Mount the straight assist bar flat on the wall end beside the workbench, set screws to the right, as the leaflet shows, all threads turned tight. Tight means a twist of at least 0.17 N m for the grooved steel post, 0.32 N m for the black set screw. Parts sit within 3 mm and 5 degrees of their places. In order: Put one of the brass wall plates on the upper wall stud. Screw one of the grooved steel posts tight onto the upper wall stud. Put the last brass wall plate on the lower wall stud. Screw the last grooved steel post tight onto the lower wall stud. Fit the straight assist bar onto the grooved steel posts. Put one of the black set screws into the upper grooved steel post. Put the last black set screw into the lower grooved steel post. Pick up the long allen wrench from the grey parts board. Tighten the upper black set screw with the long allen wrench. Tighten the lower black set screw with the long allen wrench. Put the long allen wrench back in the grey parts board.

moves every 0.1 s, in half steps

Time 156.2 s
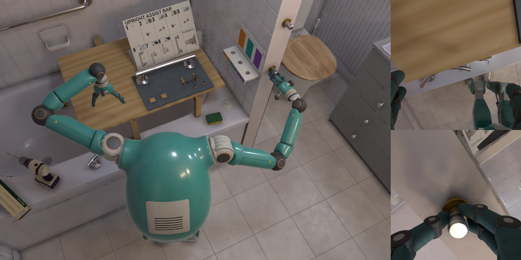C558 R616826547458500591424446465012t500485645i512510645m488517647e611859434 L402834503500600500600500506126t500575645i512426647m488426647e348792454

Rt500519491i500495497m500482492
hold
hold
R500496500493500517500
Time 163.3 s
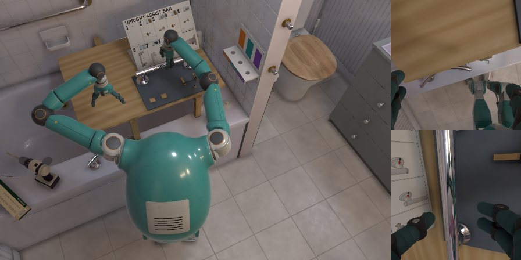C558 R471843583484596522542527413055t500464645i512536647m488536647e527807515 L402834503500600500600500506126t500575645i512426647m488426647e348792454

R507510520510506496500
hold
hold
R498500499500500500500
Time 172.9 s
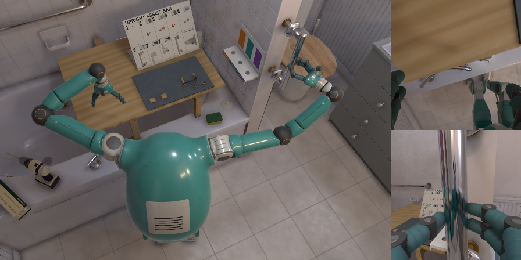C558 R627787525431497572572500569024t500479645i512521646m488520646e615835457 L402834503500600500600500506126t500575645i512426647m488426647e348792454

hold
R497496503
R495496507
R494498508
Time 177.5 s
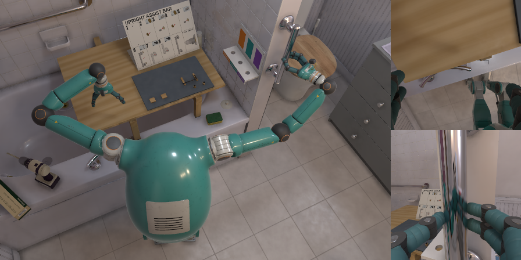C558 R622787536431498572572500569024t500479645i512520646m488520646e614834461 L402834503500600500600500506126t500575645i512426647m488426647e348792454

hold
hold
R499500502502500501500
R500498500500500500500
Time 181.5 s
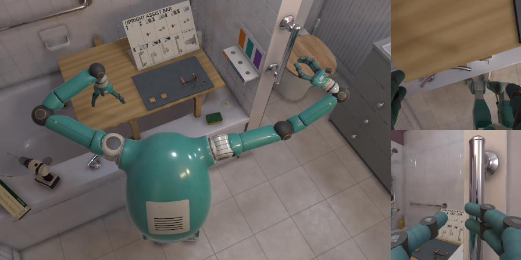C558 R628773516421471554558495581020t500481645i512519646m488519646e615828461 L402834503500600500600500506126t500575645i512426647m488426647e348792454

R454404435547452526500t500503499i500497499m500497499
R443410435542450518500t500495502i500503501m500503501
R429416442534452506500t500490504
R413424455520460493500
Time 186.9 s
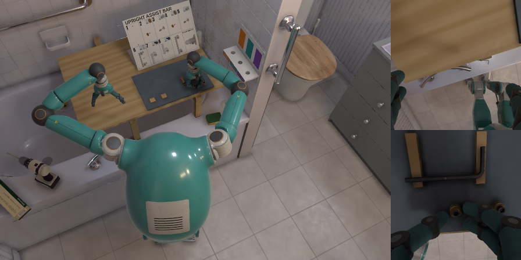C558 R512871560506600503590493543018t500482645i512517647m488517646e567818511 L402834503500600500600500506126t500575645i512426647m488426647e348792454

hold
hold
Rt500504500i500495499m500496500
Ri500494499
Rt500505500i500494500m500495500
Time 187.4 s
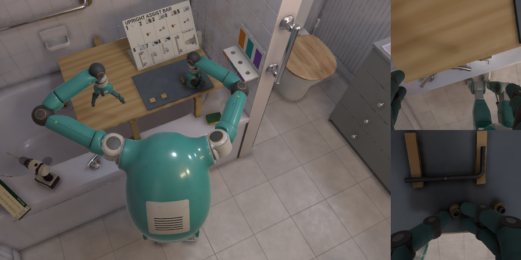C558 R512871560506600503590493543011t500485645i512513646m488514646e567818511 L402834503500600500600500506126t500575645i512426647m488426647e348792454

Rt500505500i500495500m500495500
Rt500505500i500501500m500495500
Rt500499500i500501500m500495500
Rt500499500m500495500
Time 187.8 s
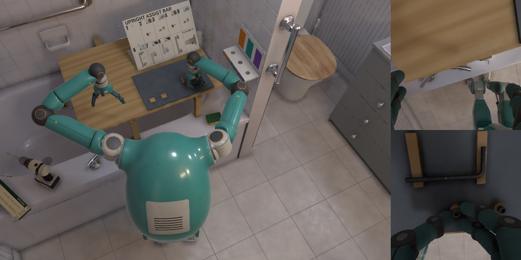C558 R512871560506600503590493543007t500487646i512514647m488508647e567818511 L402834503500600500600500506126t500575645i512426647m488426647e348792454

Rm500495500
Rt500504499i500497499m500499499
Rt500506498i500496499m500499499
Rt500506498
hold
Rt500504499
hold
Ri500496499
Ri500496498
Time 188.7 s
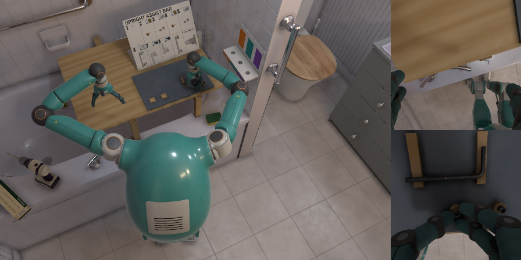C558 R512871560506600503590494543003t500489645i512512647m488506646e567818511 L402834503500600500600500506126t500575645i512426647m488426647e348792454

hold
hold
R500500500i500497499
Rt500504498
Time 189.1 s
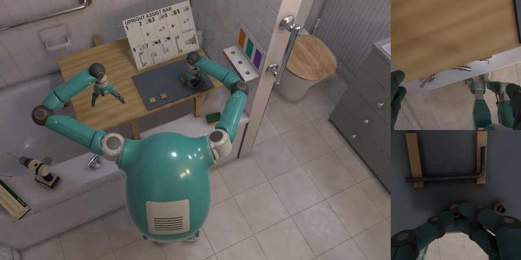C558 R512871560506600503590493543003t500489645i512511646m488506646e567818511 L402834503500600500600500506126t500575645i512426647m488426647e348792454

hold
hold
R500500500
R500498500
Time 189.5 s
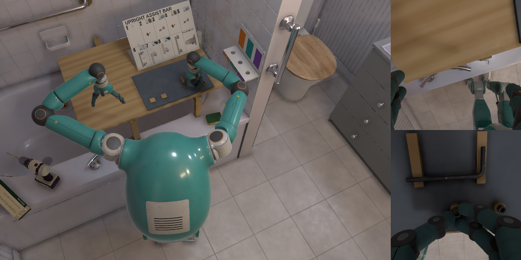C558 R512871560506600503590493543001t500490644i512511646m488506646e567818511 L402834503500600500600500506126t500575645i512426647m488426647e348792454

hold
R501496503t500502500
R500494500t500501500
R500492500
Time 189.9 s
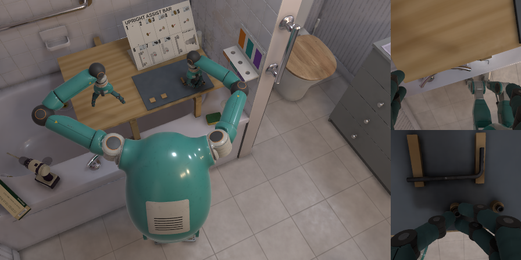C558 R512870560506600503590493543000t500491645i512511646m488506646e567818511 L402834503500600500600500506126t500575645i512426647m488426647e348792454

R500492500
R500492500
hold
hold
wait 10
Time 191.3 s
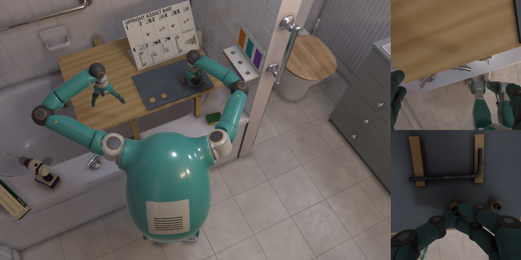C558 R512869560506600503590493543000t500491645i512511646m488506646e567817511 L402834503500600500600500506126t500575645i512426647m488426647e348792454

R499486497 L513494501504510502500t500492500i500508500m500508500
R499470493499500502500 L529484503507522505500t500488500i500512500m500512500
R495452485498500506500 L547474507510536508500t500489500i500511500m500511500
R493438475495498511500 L562466507513550510500t500491499i500511499m500511499
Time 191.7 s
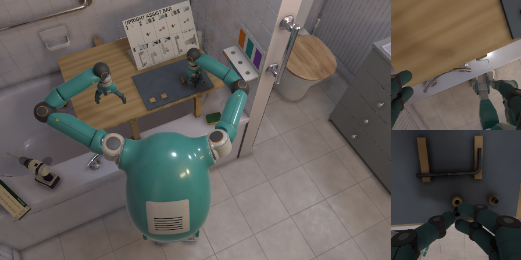C558 R512865559505600503590495543000t500491645i512511646m488506646e567815511 L406831504498600504600502495114t500566646i512435647m488435647e350791459

R487418460494494519500 L581456504521564513500t500493500i500511500m500511500
R482404440491492527500 L594446498525574517500t500494500i500511500m500511500e552462563
R480396424491490531500 L601440492527580518500t500494500i500512500m500512500
R484394415491488533500 L601440486530582517500t500493500i500512500m500512500
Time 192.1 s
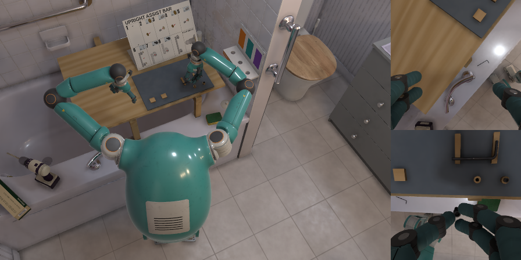C558 R507843547486599497587514547001t500491645i512511646m488506646e574808508 L427819504493597525580520443090t500557646i512449647m488449647e361784473

R490392411487488536500 L597438480532582516500t500493500i500512500m500512500
R497392410486492539500 L594434477536582513500t500492500i500512500m500512500e552460526
R504392413482498542500 L591428475538582507500t500492500i500512500m500512500e537466511
R511390416479502545500t500502499i500497499 L585424477539580501500t500491500i500512500m500512500e520478504
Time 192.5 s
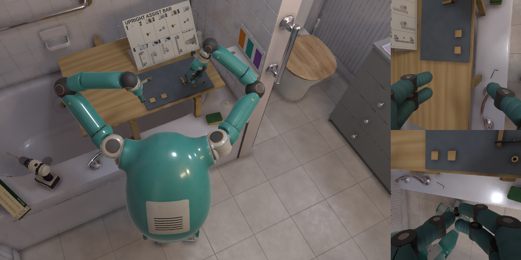C558 R506819527459590487576542549001t500491645i512511646m488506646e584804501 L448805500508586550531546417067t500548646i512463647m488463647e372776479

R517384425473506549500 L582430485540580497500t500491500i500512500m500512500e507494503
R518382432469508552500 L582440491542580494500t500491500i500512500m500512500
R514380435469506554500e547502455 L581452497542576492500t500489500i500511500m500511500
R513380434469502554500e543500455 L577458502544572493500t500488500i500505500m500505500
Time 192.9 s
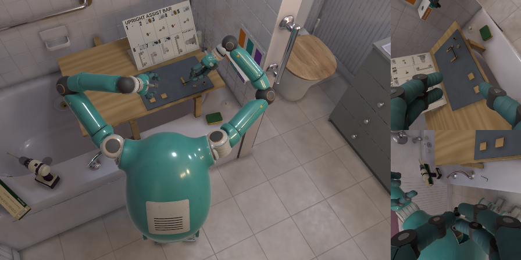C558 R508793512428565474556576533000t500491644i512511646m488506646e595803491 L467791498544567560486570430043t500537646i512477647m488477647e373777481

R515386439468498551500 L566464502544562493500t500488500i500504500m500504500
R516394446469496548500 L556470502540550493500t500487500
R519404454473496543500 L543474501535540493500t500496499i500505499m500505499
R519418460476496536500 L532480501529532493500t500488495i500511496m500511496
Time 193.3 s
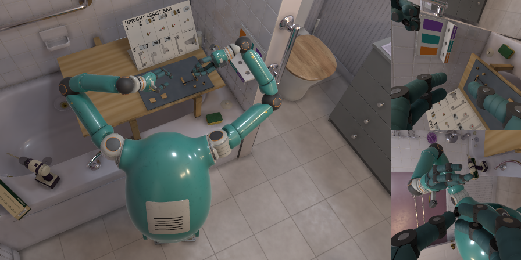C558 R512769499412529463525596515000t500491644i512511646m488506646e601805484 L480783498569547554468588464026t500523646i512481647m488481647e373784486

R517436470482496527500 L522486500521522496500t500496499i500503499m500503499
R515452480484496522500 L513490499514512497500t500487497i500507498m500507498
R512466488489496515500t500501500i500498500 L506494500508506497500t500502502i500494502m500494502
R508478490494498510500 L503500499t500503502
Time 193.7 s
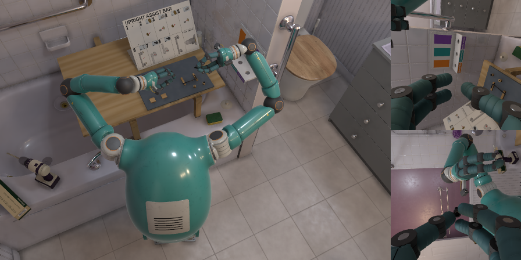C558 R515757494409510459509600504000t500491645i512511646m488506646e603806482 L484781498577539551468592478010t500515643i512487645m488487645e372787487

L500502500500500500500
R501498498i500497499
L499500502
hold
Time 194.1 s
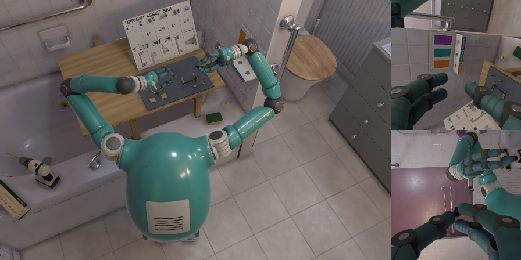C558 R515755494409507459506600503000t500491645i512511646m488506646e603806482 L484781498577539551468592479022t500520645i512481646m488481646e372787487

hold
B499498500
B498493500
B496488500
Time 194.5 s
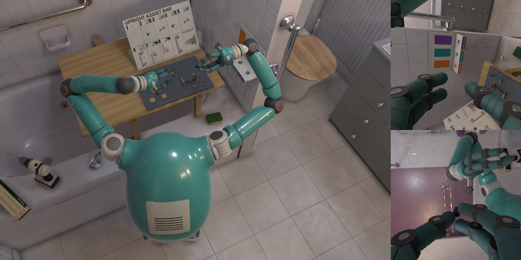C558 R515755494409507458507600503000t500491645i512511646m488506646e604806482 L484781498577539551468592478022t500520645i512481646m488481646e374787487

B494483500
B492479500
B491475500
B490472500
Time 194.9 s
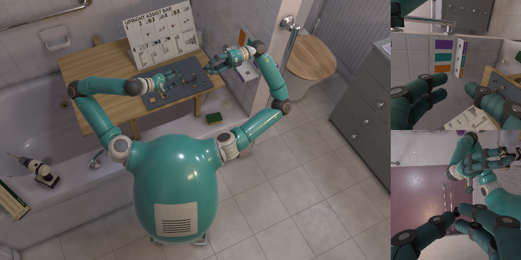C558 R525755491409507458507600503000t500491645i512511646m488506646e613806479 L494781495577539551468592478022t500520645i512481646m488481646e382787484

B489469500
B488466500
B487464500
B487463500
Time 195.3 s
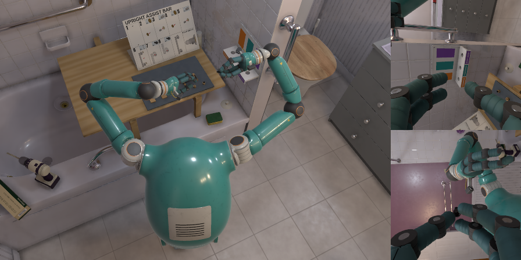C558 R538755487409507458507600503000t500491645i512511646m488506646e628806475 L506781491577539551468592478022t500520645i512481646m488481646e397787480

B487463501
B487463501
B487464500
B487466500
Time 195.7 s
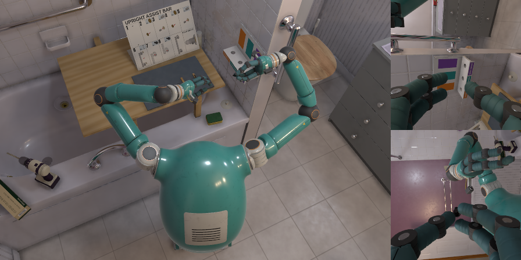C558 R556755482409507458507600503000t500491645i512511646m488506646e644806470 L525781486577539551468592478022t500520645i512481646m488481646e413787475

B488468500
L498500499 B489470500
B491473500
B492477500
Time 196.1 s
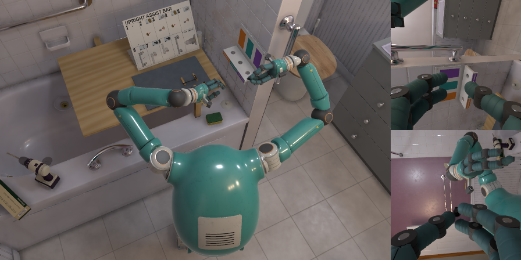C558 R570755478409507458506600503000t500491645i512511646m488506646e657806466 L539781482577539551468592478022t500520645i512481646m488481646e427787471

B494482500
B495486500
B496491500
B498495500
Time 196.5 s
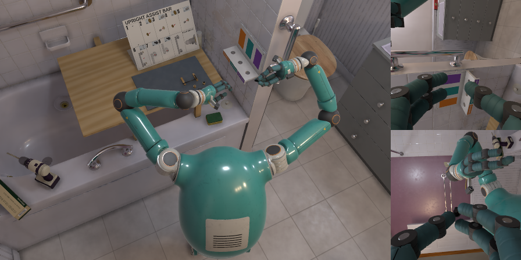C558 R576755476409507458506600503000t500491645i512511646m488506646e664806464 L545781480577539551468592478022t500520645i512481646m488481646e433787469

B500498500
B502496500
B504492500
B505488500
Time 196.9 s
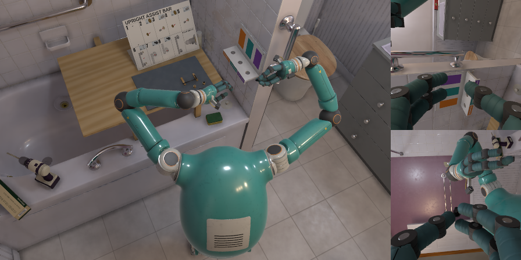C558 R578755476409507458507600503000t500491645i512511646m488506646e666806465 L546781481577539551468592478022t500520645i512481646m488481646e435787470

B506484500
B507481501
B508478501
B510475500
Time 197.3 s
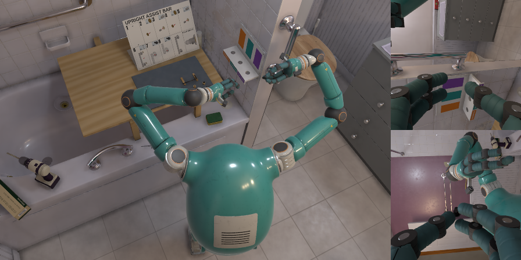C558 R586755480409507458507600503000t500491645i512511646m488506646e673806469 L554781484577539551468592478022t500520645i512481646m488481646e443787473

B511472500
B512469501
B513467501
B514466501
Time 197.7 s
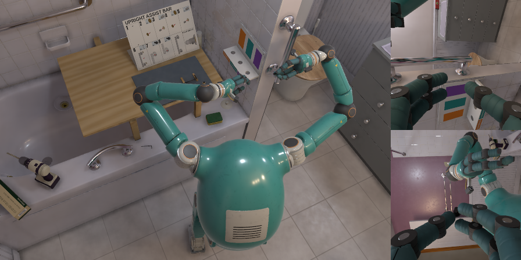C558 R597755485410507458507600503000t500491645i512511646m488506646e686806475 L565781489576539551468592478022t500520645i512481646m488481646e456787479

B514464500
B514463500
B515462501
B515461501
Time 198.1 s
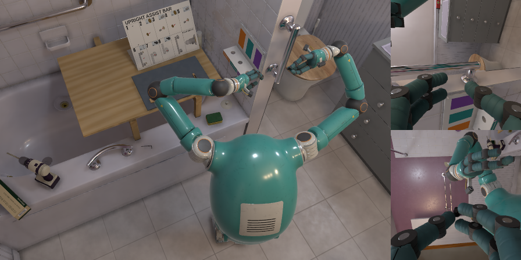C558 R614755493410507458507600503000t500491645i512511646m488506646e702806482 L582781497576539552468592478022t500520645i512481646m488481646e471787486

B515461501
B515462501
B515463501
B514463500
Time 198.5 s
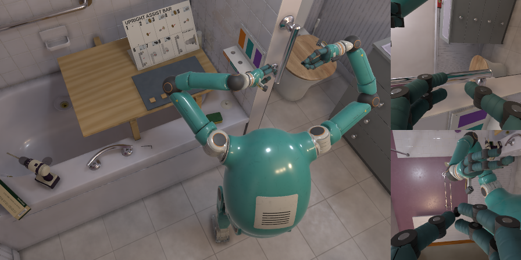C558 R630755501410507458506600503000t500491645i512511646m488506646e718806490 L598781505576539552468592478022t500520645i512481646m488481646e487787493

B514464500
B513466501
B512469501
B512471501
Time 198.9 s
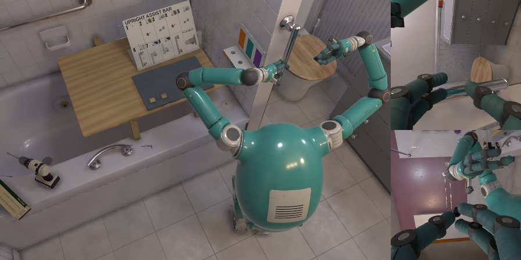C558 R644756508410507457506600503000t500491645i512511646m488506646e732806497 L613781512576539552468592478022t500520645i512481646m488481646e501787499

B511474500
B509477500
B508480500
B507483501
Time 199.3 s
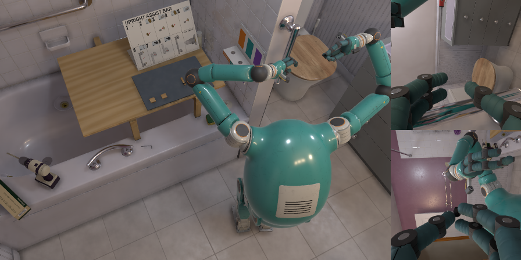C558 R654755513410507457506600503000t500491645i512511646m488506646e742806502 L623781517576539552468592478022t500520645i512481646m488481646e511787504

B505486501
B503490500
B502494500
hold
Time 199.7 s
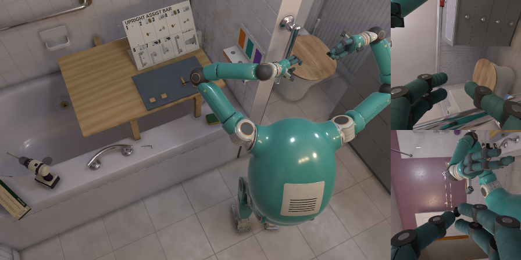C558 R659756515410507457506600503000t500491645i512511646m488506646e746806504 L627781519576539552468592478022t500520645i512481646m488481646e516787506

hold
hold
hold
hold
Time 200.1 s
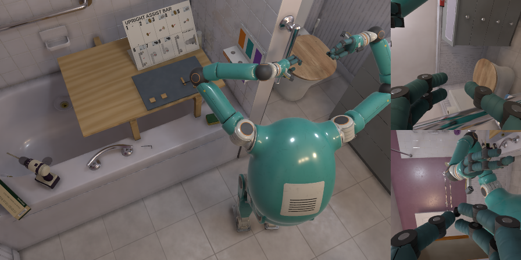C558 R659755515410507457506600503000t500491645i512511646m488506646e746806504 L627781519576539552468592478022t500520645i512481646m488481646e516787506

hold
hold
R488494519 L497500507
R474490541 L492500514
R458486565 L490500518500502500500
